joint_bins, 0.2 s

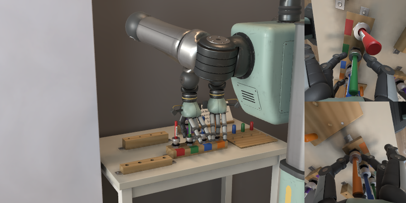R joints 97 14 -113 100 -68 4 20, 478 -37 66, -2 0 -100, -91 42 2, 24, tips 0 -22 144, 23 78 145, 0 20 146, -23 80 145. L joints 104 18 -123 105 -59 7 2, 479 89 67, -3 1 -100, 99 14 -2, 40, tips 0 30 145, 23 -102 130, 0 -28 147, -23 -102 130. Torso joints 698. Base. Camera -890 857 647, 88 -39 -27, -41 -91 -2

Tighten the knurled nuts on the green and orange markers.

128 128 128 128 128 128 128 18 128 128 128 128 128 128 128 128 128 128 128 128 128 128 128 128 128 128 128 81 128 128 128 128 128 128 128 128 128 128 128 128 128 128 128 128
